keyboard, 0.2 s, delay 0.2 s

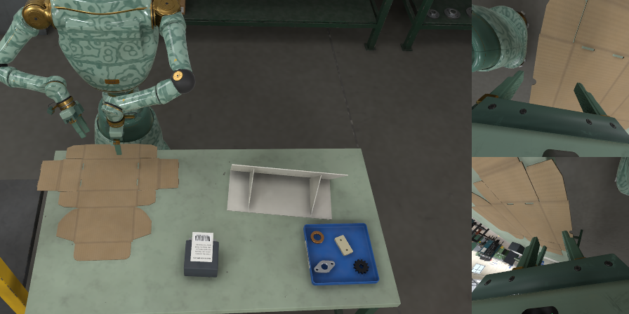R -505 1601 1227, 47 77 -44, 3 48 88, 46. L -363 1631 1208, 0 100 -5, 6 -5 -100, 101. Base. Camera 1699, 6 81 58, 100 -7 0

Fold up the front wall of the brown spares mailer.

R> d1
